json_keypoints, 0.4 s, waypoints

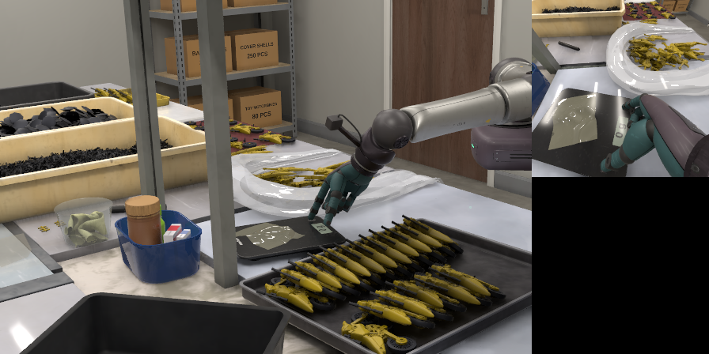R 476 533 43, 42 40 -81, 40 -89 -24, 71, tips 15 -12 123, 16 104 124, 6 43 74, -9 40 66, -21 39 59. Camera 268 1987 570, 20 -94 -29, -98 -20 -4
{"arm": {"points": [426.1, 484.5, 140.3, 458.1, 573.4, 53.4, 494.4, 492.4, 31.8], "thumb": [15.0, -12.5, 122.6], "index": [16.1, 104.3, 124.3], "middle": [6.3, 43.5, 74.2], "ring": [-9.4, 39.5, 66.0], "little": [-21.2, 38.6, 59.4]}}

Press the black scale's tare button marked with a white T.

{"arm": {"points": [427.6, 483.5, 155.4, 458.9, 573.7, 69.1, 495.6, 491.5, 46.5], "thumb": [14.9, -13.3, 123.0], "index": [14.1, 107.1, 123.3], "middle": [6.2, 43.8, 73.6], "ring": [-9.5, 39.5, 65.5], "little": [-21.0, 38.6, 59.4]}}
